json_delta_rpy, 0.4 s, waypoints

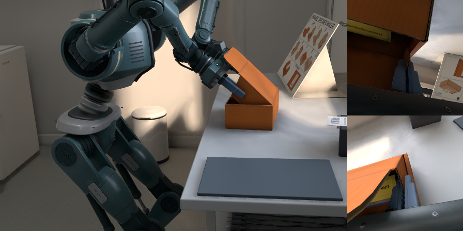R 473 -111 941, 79 0 -61, -3 -100 -4, 2. L 472 81 941, 79 1 -61, -4 100 -4, 2. Base. Camera 693 -1413 1296, -30 90 -30, 95 30 -5

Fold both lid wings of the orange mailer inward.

{"right": {"position": {"x": 1.2, "y": -3.8, "z": -2.0}, "rotation": {"roll": 0.0, "pitch": -1.1, "yaw": -0.9}, "grip": 0.00}, "left": {"position": {"x": -1.1, "y": 3.2, "z": -2.6}, "rotation": {"roll": 0.0, "pitch": -0.9, "yaw": 0.1}, "grip": 0.00}, "base": {"forward": -0.1, "left": 0.2, "turn_left": 0.0}}
